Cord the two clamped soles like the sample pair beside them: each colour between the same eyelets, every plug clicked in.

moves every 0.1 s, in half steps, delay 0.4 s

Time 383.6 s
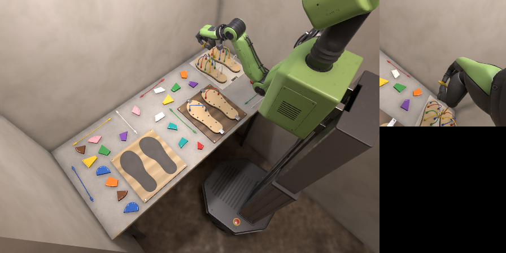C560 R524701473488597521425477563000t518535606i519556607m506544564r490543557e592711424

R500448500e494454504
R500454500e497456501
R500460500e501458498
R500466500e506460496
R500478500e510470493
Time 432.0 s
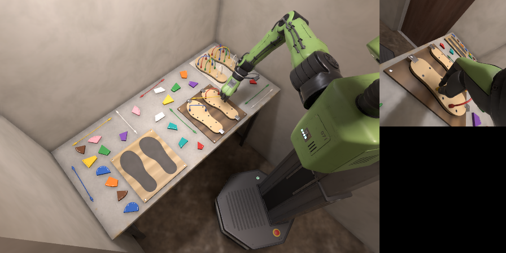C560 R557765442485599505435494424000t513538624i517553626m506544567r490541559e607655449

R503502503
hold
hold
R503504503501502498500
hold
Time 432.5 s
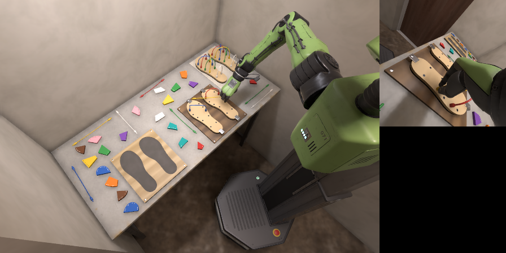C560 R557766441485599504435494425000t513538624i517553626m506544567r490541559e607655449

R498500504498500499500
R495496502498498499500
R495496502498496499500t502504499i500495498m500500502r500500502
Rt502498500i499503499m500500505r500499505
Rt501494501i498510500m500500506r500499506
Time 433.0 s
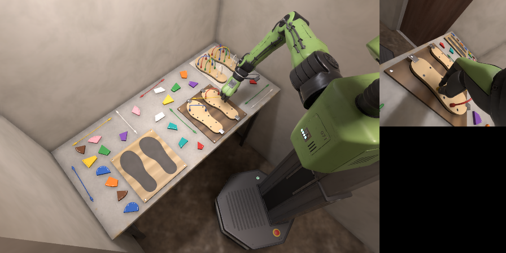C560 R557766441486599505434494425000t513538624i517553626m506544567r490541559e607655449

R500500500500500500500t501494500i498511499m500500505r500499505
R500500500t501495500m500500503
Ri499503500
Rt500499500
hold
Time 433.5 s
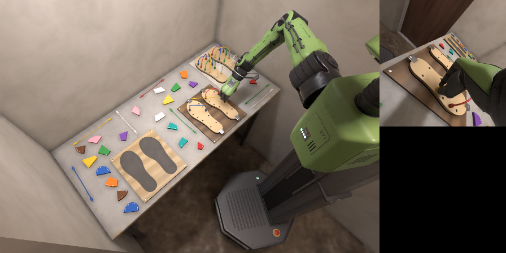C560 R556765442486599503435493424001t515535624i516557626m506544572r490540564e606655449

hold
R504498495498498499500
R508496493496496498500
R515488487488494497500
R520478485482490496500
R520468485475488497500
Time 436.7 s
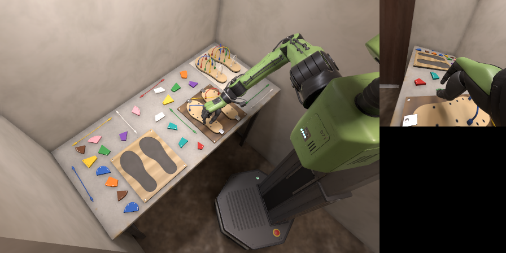C560 R527757399474590465407467484008t515530624i515563625m506544574r490540566e615678436

R435506468489534495500
R434508467488534492500
R430510465487532490500
R427514462486532487500
R422514459485530484500
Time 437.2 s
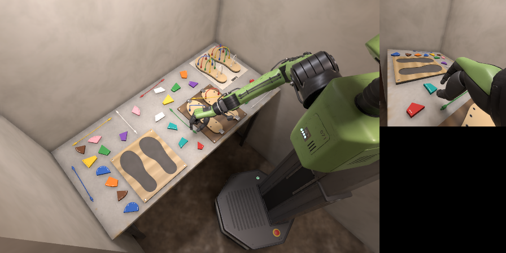C560 R510757389464587466407469518008t515530624i515563625m506544574r490540566e614696420

R417514455484528482500
R414514453485526480500
R410512452484522477500
R407506453485522475500
R405498458486520474500
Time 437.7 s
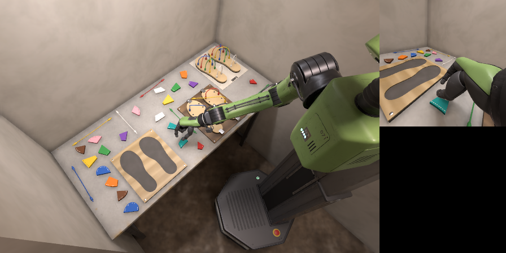C560 R491761379465587465414484548008t515530624i515563625m506544574r490540566e598711399

R408492466488520473500
R422486479491516476500
R440484492495514482500
R461486499497510488500
R478488501499506493500
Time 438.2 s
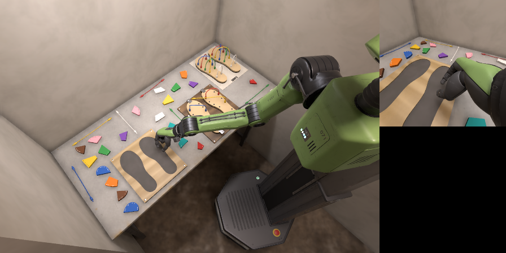C560 R467763366476588459425510565008t515530624i515563625m506544574r490540566e568712380

R491494500499502497500
R497498501
hold
hold
hold
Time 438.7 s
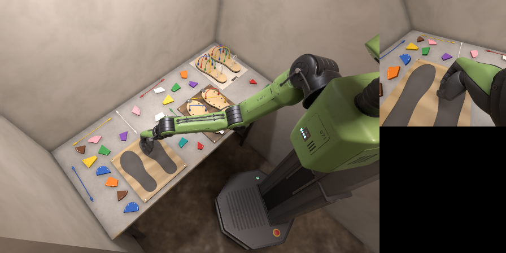C560 R455759364484589457434523571008t515530624i515563625m506544574r490540566e554706376

hold
R499502502
hold
R500502500500500500500
R500500500
hold
B501500500
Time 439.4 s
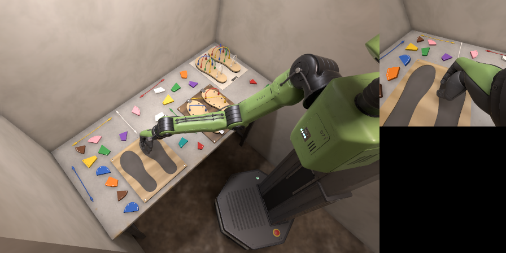C560 R455760365484589457434523571008t515530624i515563625m506544574r490540566e554706376

B510500500
B524500500
B535500500
B536500500
B526500500
B510500498
B500500491
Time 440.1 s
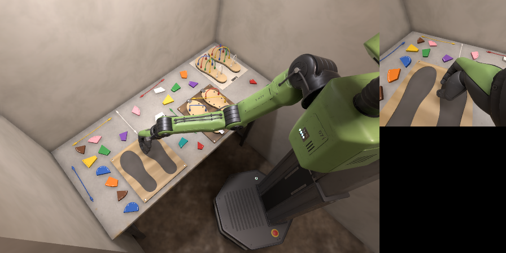C560 R450759364483589457434522571008t515530624i515563625m506544574r490540566e545706374

B498500478
R504498502 B499500464
B500500452
R495504502 B500500442
B500500434
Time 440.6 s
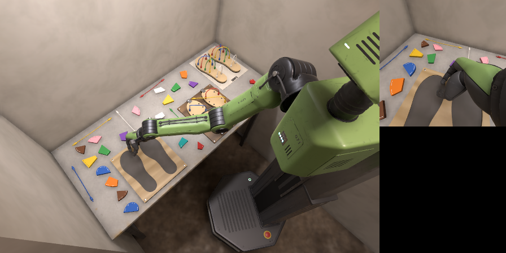C560 R441760364483589457435522572008t515530624i515563625m506544574r490540566e540706375

R505496503 B500500427
B500500424
B500500422
B500500424
B500500426
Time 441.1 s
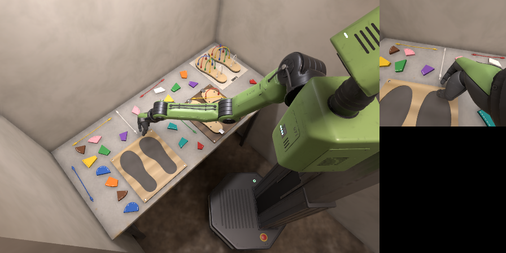C560 R452760397475589462451522584008t515530624i515563625m506544574r490540566e552706388

B500500432
B500500439
B500500450
R498500499 B500500461
B500500473
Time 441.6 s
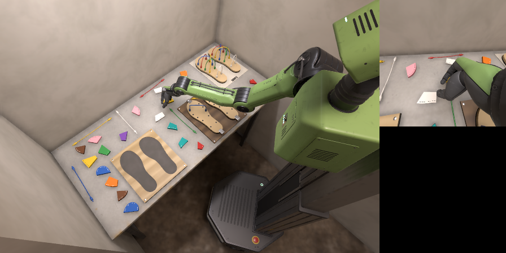C560 R478760437465589470476522595008t515530624i515563625m506544574r490540566e571706401

R498500499 B500500486
R498498499
hold
R498500499
hold
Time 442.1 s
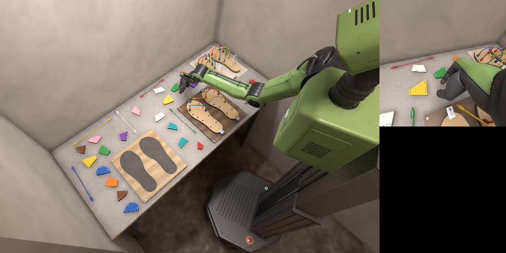C560 R496760456461589476491522597008t515530624i515563625m506544574r490540566e581706404

hold
hold
R500494500
R500482500e500482500
R500464500e500464500
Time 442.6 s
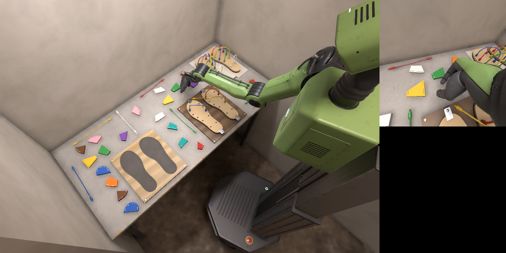C560 R496760455461589476491523597008t515530624i515563625m506544574r490540566e581706404

R500452500e500456500
R501448498e502458501
R501454498e502458501
R500456500e500458500
R500460500e500458500
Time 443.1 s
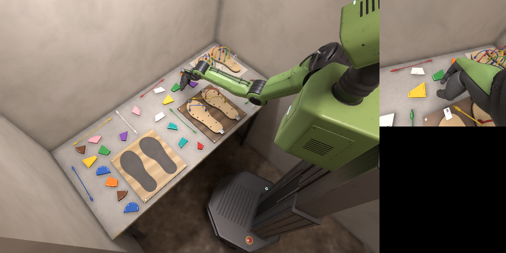C560 R496753455461589476491522597008t515530624i515563625m506544574r490540566e581700404

R500470500e498458499
R500486500e498472499
hold
hold
hold
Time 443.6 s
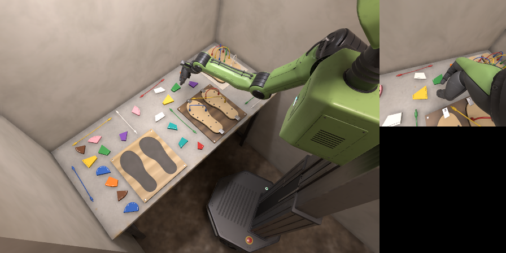C560 R496742455461589476491522597008t515530624i515563625m506544574r490540566e581689404

hold
R515514496496506498500
R531530495493512497500
R548546491488518497500
R556556488486524496500
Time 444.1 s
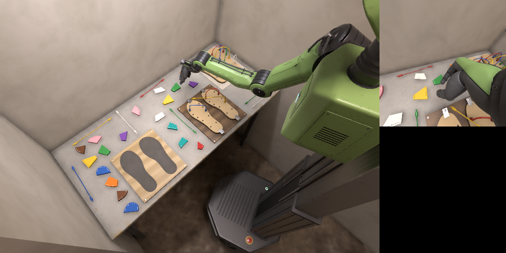C560 R496742455461589476491523597008t515530624i515563625m506544574r490540566e581687404

R562562485486526496500
R560560486487524494500
R552552489491520496500
R541540492493516497500
R529528494496512498500
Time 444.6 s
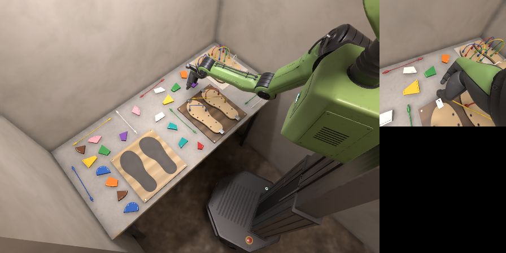C560 R508754453459588474509532594008t515530624i515563625m506544574r490540566e588690402

R517518497498508499500
R512510497
R505504498
R503502499
hold
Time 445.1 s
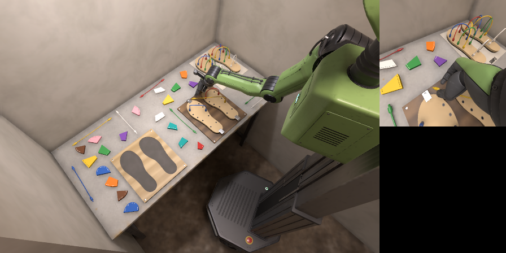C560 R518764450458587474522537590008t515530624i515563625m506544574r490540566e593692401

hold
R499510502495506496500t500501500i500499500
R499522502490512493500
R496530498490512493500
R495530496493508497500
R495522496
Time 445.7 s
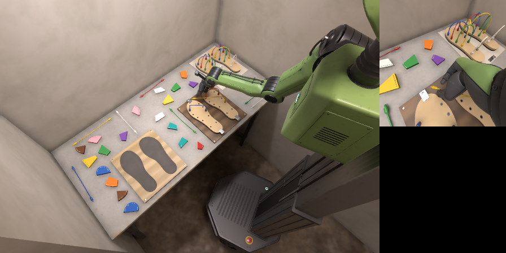C560 R519765451459587474524538589008t515530624i515563625m506544574r490540566e592692401

R497512497498500499500
R499506497
R499508497
R499508497500500500500
R501508498t501504500i501495500
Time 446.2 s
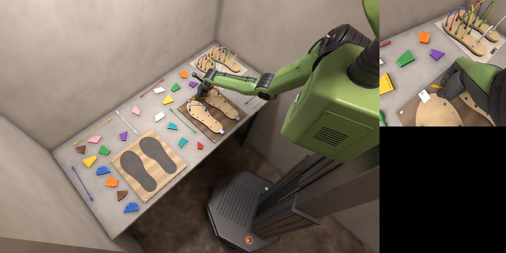C560 R518771450460587471531542585007t515531624i515562626m506544574r490540566e586690402

hold
Ri500495500
Rt501504500i500495500
Rt501504500i500495500
Ri501494500
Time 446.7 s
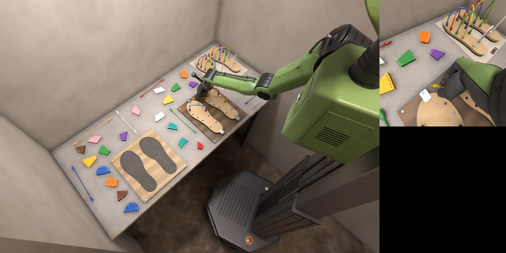C560 R517771449459587471530543585003t514533624i516559626m506544574r490540566e585689402

Rt502505500i501494499
Rt502506500i501494499
Rt502506500i501495499
Rt502507499
Rt502509499
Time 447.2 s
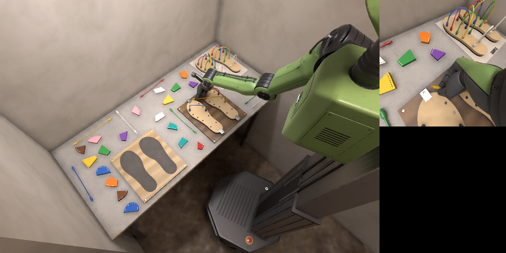C560 R517771449459587471530543585000t513535625i517552626m506544574r490540566e585690402

Rt502509499
Rt502510499
Rt503508498i499500500
Rt503510497i500497499m500500499r500500499
Rt503511496i500495498m500500497r500500498
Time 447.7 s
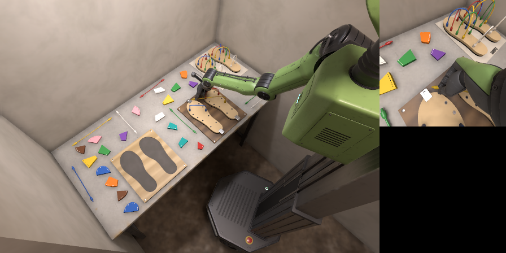C560 R517770449459587471530543585000t512537626i517549625m506544574r490540566e585690402

Rt503510497i501497499r500500497
Rr500500498
Rt504516495i502492497m500500497r500500497
Ri501492497m500500497r500500497
hold
R506508505t504511497i500498499m500499500r500501500
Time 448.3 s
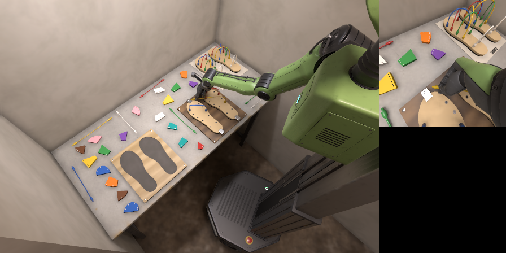C560 R517770449459587471530543585000t512538625i517549625m506544572r490540564e585690402

R507502503t503501499i499508501m500500503r500500503
R506500505t502492499i498515501m500500505r500500505
Rt502491499i498515501m500500505
Rt501491499m500500503r500500503
Rt500496500i499504500
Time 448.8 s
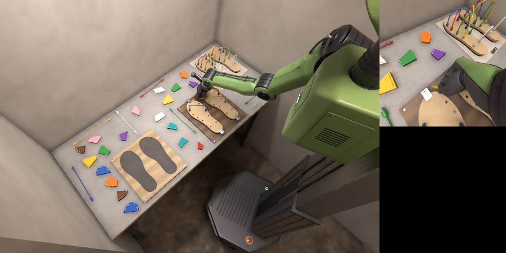C560 R517770449459587471530543585000t513538625i517548625m506543569r490541561e586690402

Rt500499500
hold
R500498500500498500500t500503500i500498500
R502498501503490499500t501507499i501494499m500500498r500500498
R503496499505482498500t500501500i500499500m499500500r500500499
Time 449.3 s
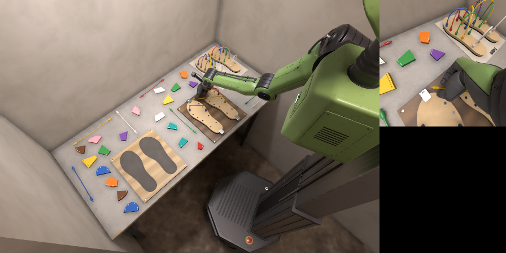C560 R518770449460587471531543585010t515529624i515563625m506543574r490540566e586690402

R503494499508474497500t501505499i501495499m500500499
R503494499510470498500t500499501i500502501m500500501r500500501
R505494498511468496500
R504492500511468496500
R504494500512470497500
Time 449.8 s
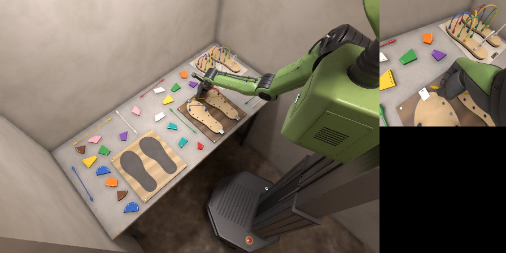C560 R518769449464588470521539590004t515533624i516560625m506543574r490540565e588691402

R504498500512470497500
R505498498511468494500
R505500498511472496500
R503508497508476497500
R500512496505484498500
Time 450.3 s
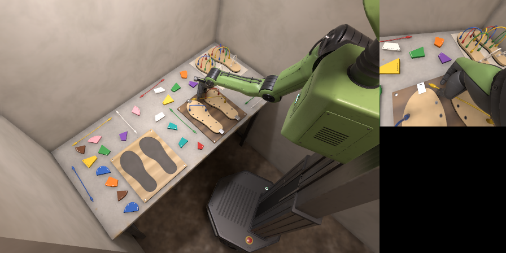C560 R520768449476593471495529596005t515532625i516561626m506543574r490540566e592692401

R497510497503492499500
R499508497
R498506499
R500504500500500500500
R501502503
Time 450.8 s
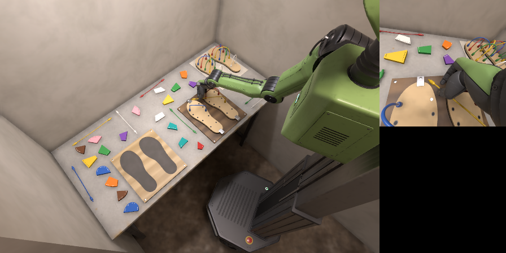C560 R521770449484595473478523595005t515532625i516561626m506543574r490540566e593692400

R501500507
R500498513
R500498513502500501500
R501500512
R500500509500500500500
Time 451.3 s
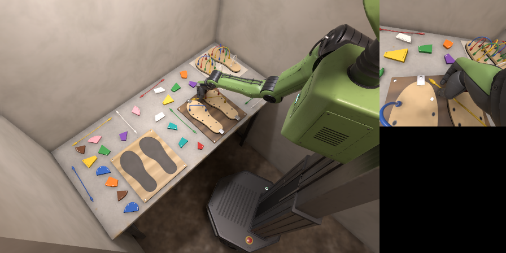C560 R521771449484595474478523595005t515532625i516561626m506543574r490540566e592692401

hold
R501492503500500500500
R505480503501502498500
R505476503
R502484501
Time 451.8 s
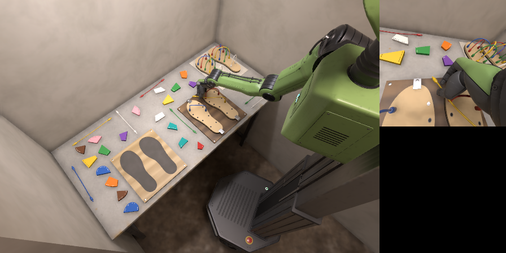C560 R521771452484595475478521595005t515532625i516561626m506543574r490540566e591691402

hold
hold
hold
hold
hold
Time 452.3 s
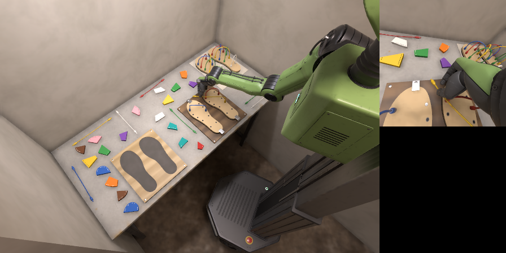C560 R522767453485596475479521595005t515532625i516561626m506543574r490540566e593692402

hold
R498494499497506501500t500498500i499502500
R497488501495516502500
R497484503490524502500
R497484501488530501500
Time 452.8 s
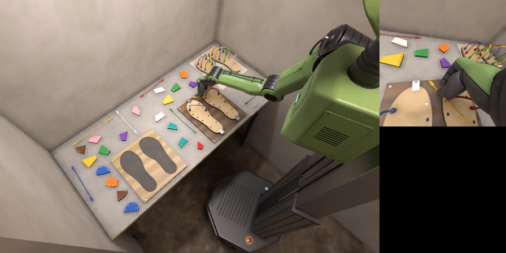C560 R522767453485596475479521595005t515532625i516561626m506543574r490540566e593692402

R497488501487532500500
R496492500487532500500
R495494502488532501500
R497496501488534501500
R499496502489534499500
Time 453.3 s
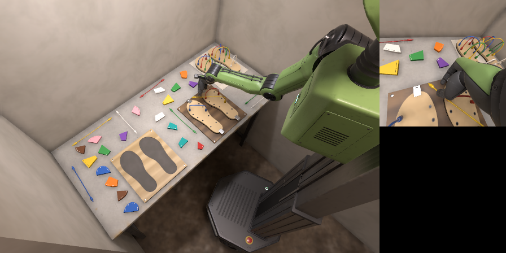C560 R521763453478593471500529596008t515530625i515563626m506544574r490540566e592691403

R497498501489534499500
R497502501489534499500
R500506500490532498500
R500508500492528498500
R500508500494522499500
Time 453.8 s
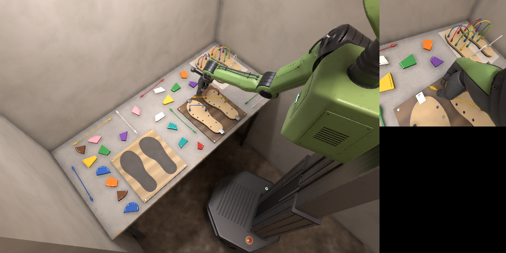C560 R519762453468590470529539587008t515530625i515563626m506544574r490540566e587689404

R502506501496514500500
R503506499498508499500
hold
hold
R499500502500500500500
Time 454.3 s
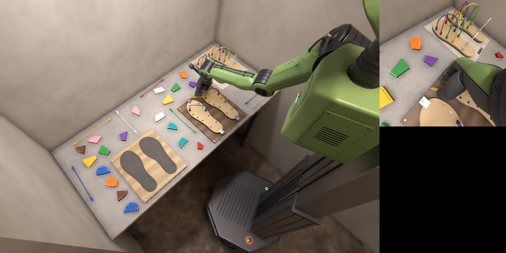C560 R519764453462588472548544576008t515530625i515563626m506544574r490540566e583688406

hold
hold
R500504500504492502500t500501500i500499500
R501508498505484504500
R499514497508476506500
R497516497510470507500
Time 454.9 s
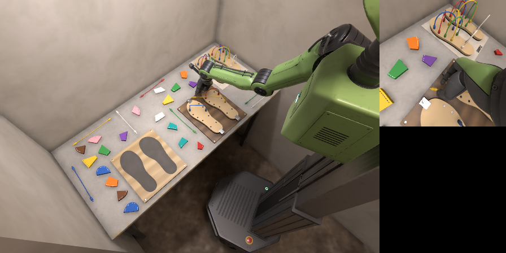C560 R519764453462588473549545575008t515530625i515563626m506544574r490540566e583687406

R495522496510474507500
R494524493506482505500
R496520494503490503500
R495512496
R496506498
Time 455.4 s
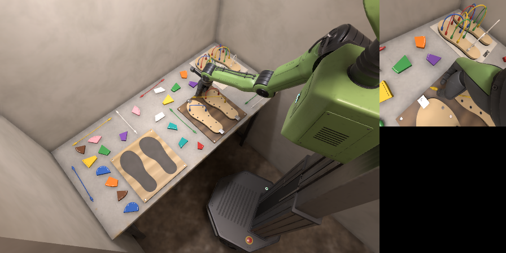C560 R519768453463588471532541585007t515531625i515562626m506544574r490540566e586689404

R498504499
hold
Ri500501500
Rt500506500i501495500
Ri501494500
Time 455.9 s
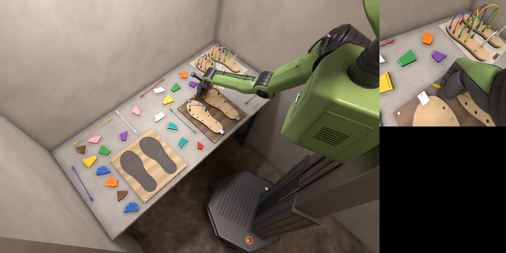C560 R518771452463588470526540588006t515531625i515562626m506544574r490540566e584689404

Rt500507500i501494500
Rt500506500i501494500
Rt500506499i501494499
Rt500507499i500498499
Rt501508498i501492498m500500499
Rt501511497i502489497m500500497r500500497
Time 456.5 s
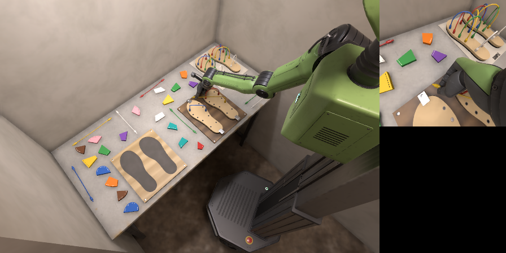C560 R518772452463588470526540588000t515537625i516556626m506543574r490540566e584689404

Ri502488496
Ri501489496m500500497r500500497
Rt500511496m500500497r500500497
R500498500t501512496i502488496m500500497r500500497
R499492502501496498500t501512496i502487496m500500497
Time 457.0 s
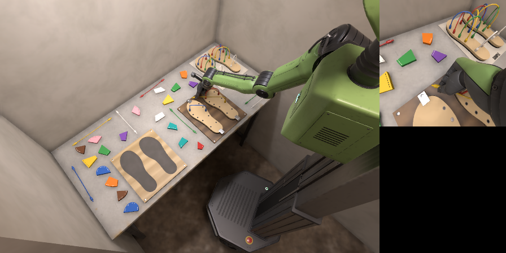C560 R518772452463588470526540588000t515539625i517554626m506544572r490540564e584689404

R499484506503490497500t501514495i502486495m500500497r500500497
R500470509508480497500i502486495m500500497
R502460510512472497500t501511497i502489497r500501498
R503460508513466495500m500501499r500502499
R504466502513464495500r500501500
